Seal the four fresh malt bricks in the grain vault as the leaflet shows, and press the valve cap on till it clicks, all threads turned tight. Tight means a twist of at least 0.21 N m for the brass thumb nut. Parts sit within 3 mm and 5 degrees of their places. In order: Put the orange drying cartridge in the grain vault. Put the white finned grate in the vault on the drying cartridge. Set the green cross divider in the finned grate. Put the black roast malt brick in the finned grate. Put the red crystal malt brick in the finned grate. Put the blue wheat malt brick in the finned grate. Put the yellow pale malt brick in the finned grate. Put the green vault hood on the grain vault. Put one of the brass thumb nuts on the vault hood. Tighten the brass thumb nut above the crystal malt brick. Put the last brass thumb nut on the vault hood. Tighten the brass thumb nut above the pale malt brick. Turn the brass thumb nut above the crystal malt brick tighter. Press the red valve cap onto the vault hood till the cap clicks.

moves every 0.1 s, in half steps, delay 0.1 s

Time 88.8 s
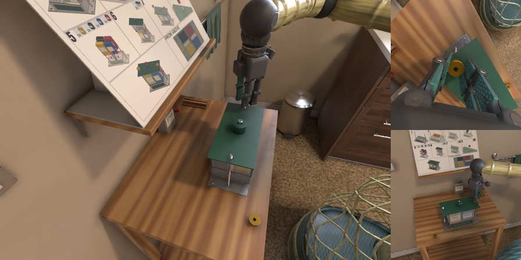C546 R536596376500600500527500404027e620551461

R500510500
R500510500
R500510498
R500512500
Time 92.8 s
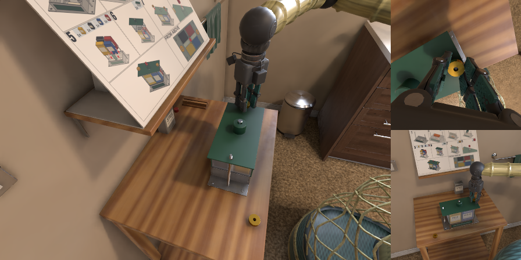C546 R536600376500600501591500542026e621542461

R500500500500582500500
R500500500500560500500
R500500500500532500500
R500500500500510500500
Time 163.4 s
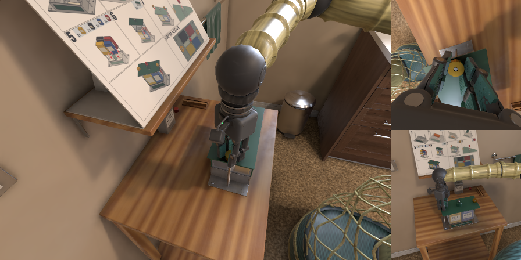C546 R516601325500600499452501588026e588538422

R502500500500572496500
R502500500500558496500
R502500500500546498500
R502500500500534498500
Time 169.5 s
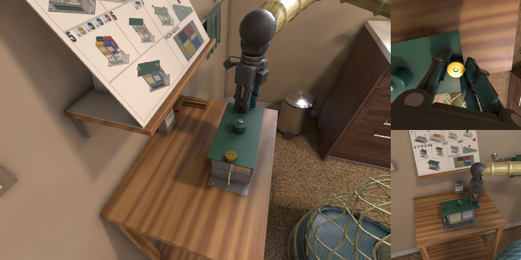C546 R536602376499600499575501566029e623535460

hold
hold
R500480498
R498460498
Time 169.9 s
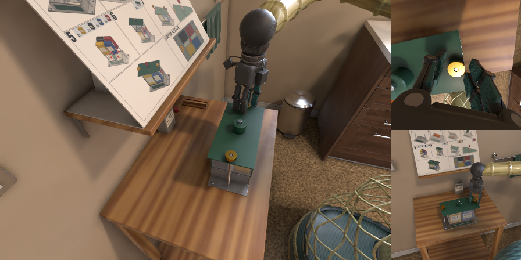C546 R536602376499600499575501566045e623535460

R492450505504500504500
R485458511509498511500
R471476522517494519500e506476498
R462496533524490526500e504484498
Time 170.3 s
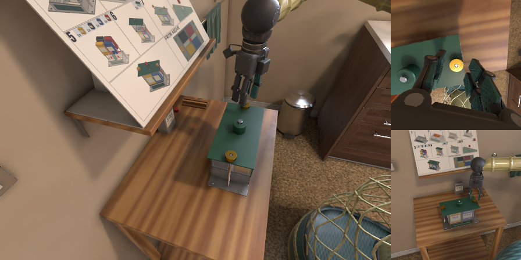C546 R534592377495600502575502566045e624529459

R454508537526488532500e506490502
R452514539526486534500
R453524541526484536500
R453534541526484536500
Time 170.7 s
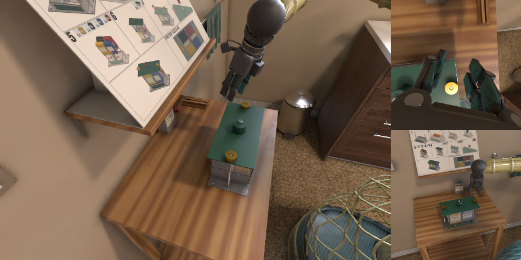C546 R525593385473595518568505573045e625527460

R447548546526482536500
R441558548524480532500
R433560552520482527500
R425558555517484521500e495550508
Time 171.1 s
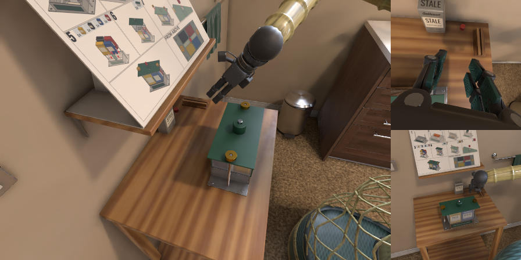C546 R513603395448580530556506583045e626531462

R423556555513484517500
R419554555511486515500
R419552555511486513500
R421554553511486513500
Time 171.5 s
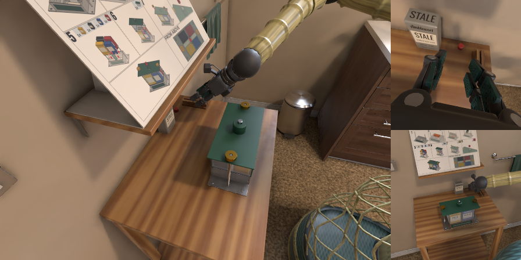C546 R499613406436571531547504588045e624540462

R427550549509488513500
R437544542507490514500
R450532533505492512500
R465522522503494508500
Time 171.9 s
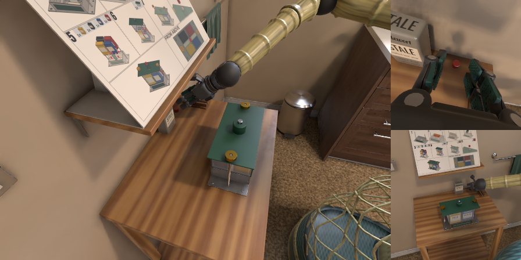C546 R481625418427562529538501593045e620549460

R483512511502496504500
hold
hold
hold
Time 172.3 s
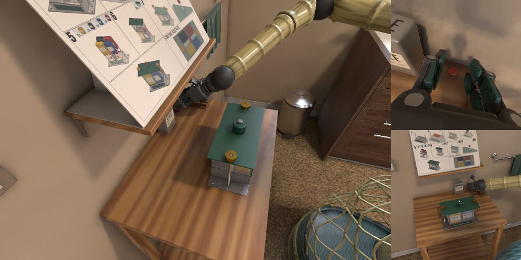C546 R476628421424559528535501594045e619552460

R492510503500502500500
R484522505502502498500
R480530505
R478530507
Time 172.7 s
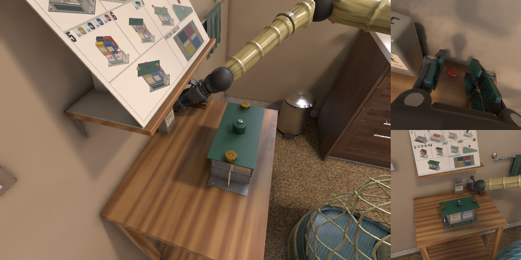C546 R474630422424559529535500594045e617554459

R482526507
R486518505
R492508503
hold
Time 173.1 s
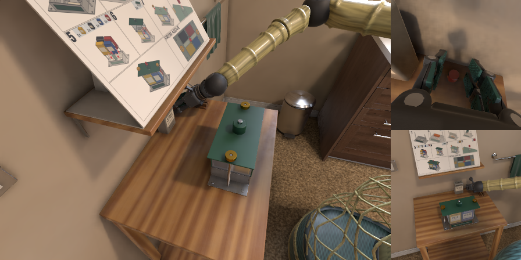C546 R470636423425559529535499594045e614557456

hold
R502500498500500500467
hold
hold
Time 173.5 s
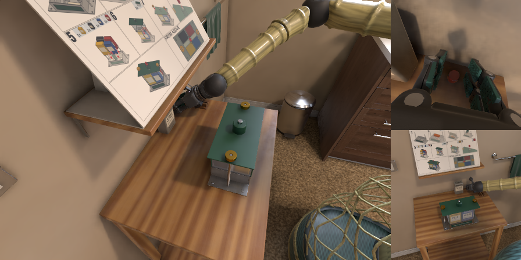C546 R470636423425559529535499594037e614558456

hold
hold
hold
R504484496
R511468487
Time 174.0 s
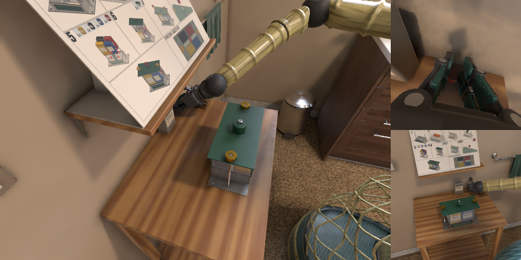C546 R470636423425559529535499594021e614558456

R528454470
R543448451500502500500
R552442438
R554438434500500498500
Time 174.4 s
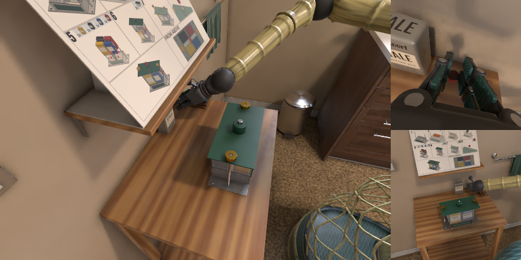C546 R477626415424559529536500593021e617552458

R552438432
R550438431e506462500
R549442427e502466496
R551444424e497466492
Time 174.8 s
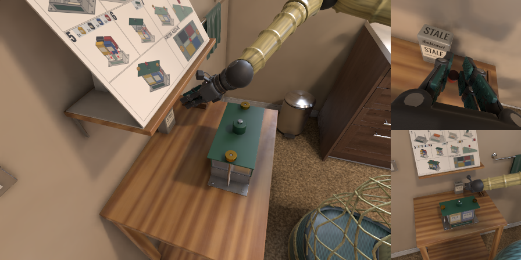C546 R489612401425559529536500593021e619543459

R553446422500500500500
R553446424
R553450424
R553448424500500500500
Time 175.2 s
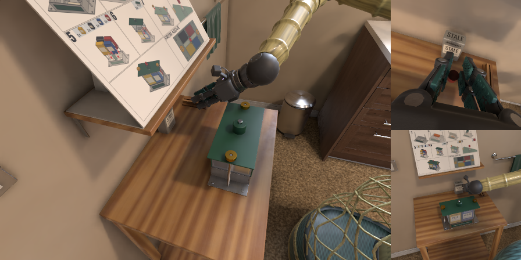C546 R500601385424559529536500593021e619536457

R555450422
R555450422
R555454422
R557460422
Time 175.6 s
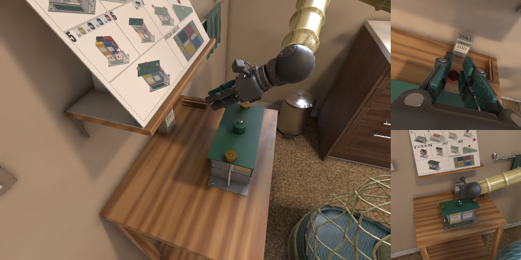C546 R512590368424558529535500594021e616527453

R555474428
R550486437
R537500451
R526508466
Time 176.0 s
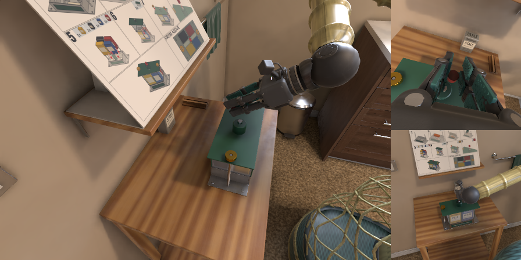C546 R523585354424558529535500593021e612521446

R515508483
R506502494
R500500498
hold
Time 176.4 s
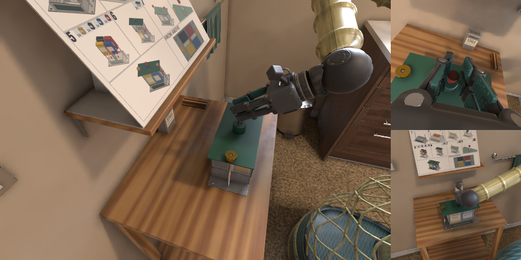C546 R526586351424559529536500593021e609521443

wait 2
R502502500
R502506500
R500510498
R500512498e494516498
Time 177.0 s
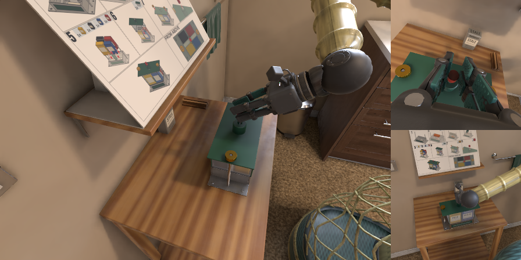C546 R526586351424559529536500593021e609521443

R500510500
R500510500
R500508500
R500510498
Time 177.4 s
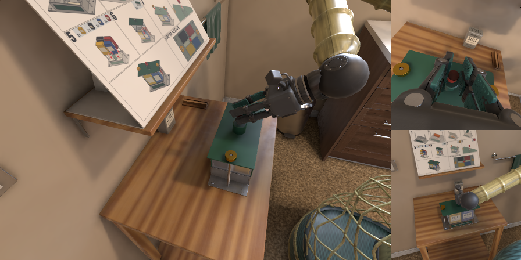C546 R526589350424559529536500593021e608524444

R500510500
R500510500
R500512500
R500516500
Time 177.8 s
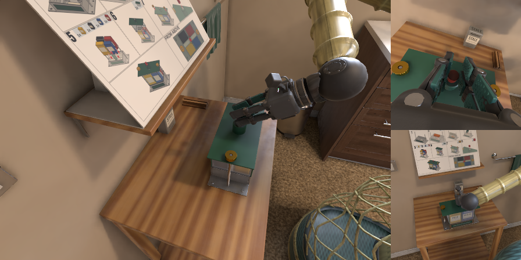C546 R526590350424558529536500593021e608525444

R498518500
R498500500500500500500
hold
hold
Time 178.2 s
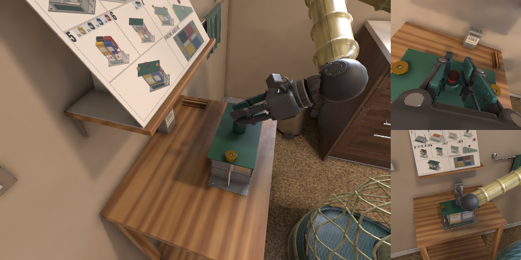C546 R526590350424558529536500593021e608525444

hold
hold
hold
hold
R500498500
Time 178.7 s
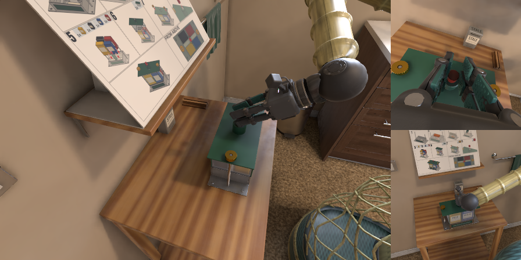C546 R526590350424558529536500593021e608525444

R500496500
hold
R500496498500502500500
hold
R500496498500500500500
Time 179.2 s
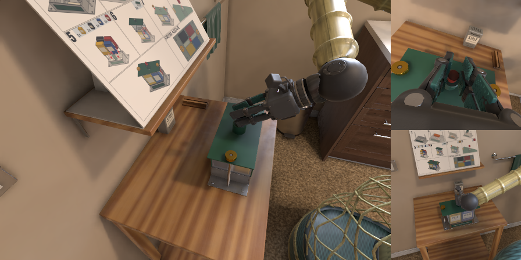C546 R526590350424558529536500593021e608524443

hold
R500500500
hold
hold
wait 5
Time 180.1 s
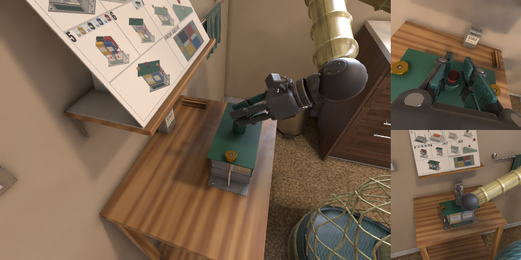C546 R526590350424558529536500593021e608525443

R500500500500500500519
hold
hold
hold
hold
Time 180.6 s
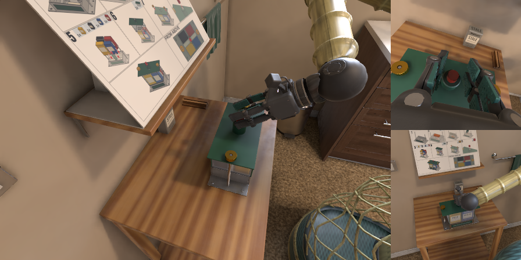C546 R526590351424558529536500593040e608524443

hold
R512482495
R523464490
R537444486
R545432481
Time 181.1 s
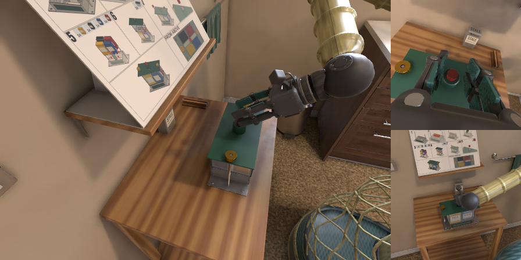C546 R528588350424559529536500593040e609522443

R547430481
R545432483
R535446486500500500500
R525462490
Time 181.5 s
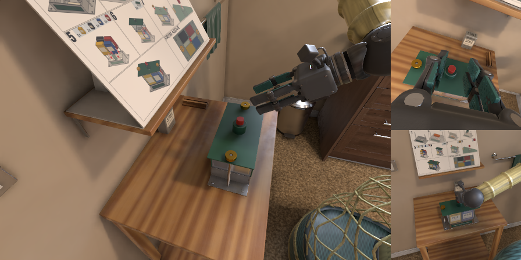C546 R538572346424558529536500593040e613512443

R512480495
hold
hold
hold
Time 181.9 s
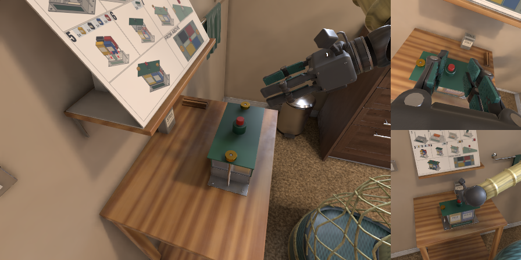C546 R542567345424558529536500593040e614509442

hold
hold
hold
hold
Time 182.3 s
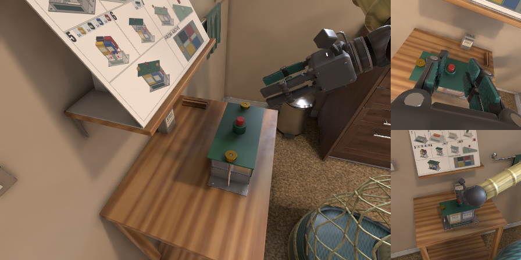C546 R542567345424558529536500593040e614509442

hold
hold
hold
hold
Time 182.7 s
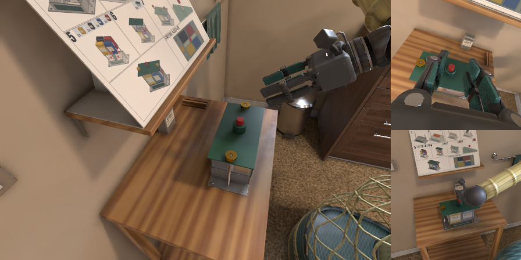C546 R542567345424558529536500593040e614509442

done
